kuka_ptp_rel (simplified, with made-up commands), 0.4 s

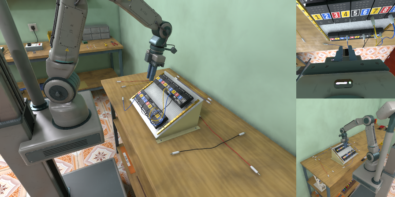R joints 17 15 20 112 -5 67 5, 445 3 199, -22 -1 -97, 1 -100 0, 18. Torso joints 484. Base. Camera 124 -675 564, 35 76 -55, 91 -41 1

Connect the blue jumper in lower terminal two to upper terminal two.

PTP_REL {A1 -4.92, A2 -7.25, A3 3.83, A4 5.58, A5 3.92, A6 0.51, A7 4.43}
GRIP(30.6)
